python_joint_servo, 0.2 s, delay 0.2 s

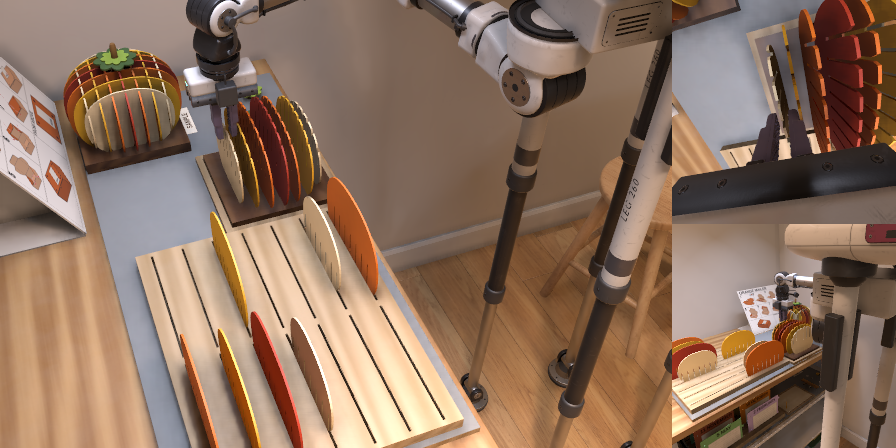R joints 77 98 -85 100 -81 94 -67, 699 -225 158, 0 0 -100, -100 -1 0, 13. Torso joints 680. Base. Camera 926 901 1016, -26 -68 -69, -94 35 1
arm.servo_j([1.339, 1.707, -1.479, 1.745, -1.420, 1.634, -1.164])
arm.gripper.move(0.013)
torso.move(0.680)
base.move(0.000, 0.000, 0.000)

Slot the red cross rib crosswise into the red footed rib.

arm.servo_j([1.281, 1.792, -1.396, 1.724, -1.323, 1.703, -1.100])
